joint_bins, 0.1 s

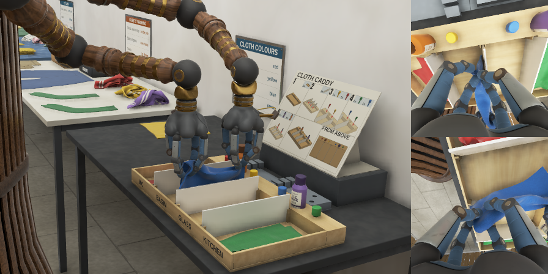R joints -89 63 105 117 -60 -88 -7, 507 -38 959, 2 -3 -100, 91 -41 3, 0, tips 0 -3 174, 27 0 179, 0 16 179, -25 0 179. L joints 27 79 -109 92 77 -70 -135, 674 50 959, 1 -3 -100, 91 -41 2, 0, tips 0 6 176, 28 0 179, 0 -11 177, -20 0 179. Torso joints 501. Base. Camera 572 -1570 1521, -1 96 -29, 100 2 3

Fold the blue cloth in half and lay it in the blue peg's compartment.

130 126 128 127 129 129 128 0 128 128 128 128 128 128 128 128 128 128 128 128 126 126 129 125 127 130 127 0 128 128 128 128 128 128 128 128 128 128 128 128 128 128 128 128
